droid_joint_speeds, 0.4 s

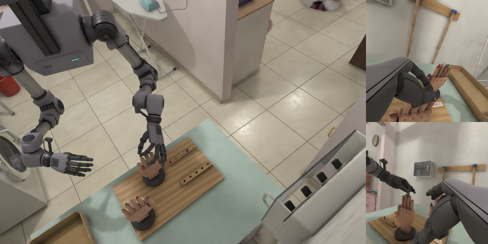R joints -1 -6 116 67 -75 -28, 435 -11 227, -2 79 -61, 67 46 58, 96, tips 15 -12 123, 26 105 124, 5 106 125, -16 106 122, -40 102 103. L joints -7 19 126 34 -57 53, 491 230 242, 30 -74 -61, -93 -38 0, 24, tips 20 -39 123, 21 -52 124, 5 -104 125, -20 -144 97, -44 -122 85. Torso joints 569. Base. Camera 1011 366 1082, -59 7 -80, 26 96 -11

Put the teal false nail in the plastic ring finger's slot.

[0.00, 0.00, 0.00, 0.00, 0.00, 0.00, 0.00, 0.000, 0.000, 0.000, 0.000, 0.000, 0.000, 0.000, 0.000, 0.000, 0.000, 0.000, 0.000, 0.000, 0.000, 0.000, 0.02, -0.04, -0.05, -0.05, 0.00, -0.04, 0.90, 0.000, 0.000, 0.000, 0.000, 0.000, 0.000, 0.000, 0.000, 0.000, 0.000, 0.000, 0.000, 0.000, 0.000, 0.000, 0.000, 0.000, 0.000, 0.000]
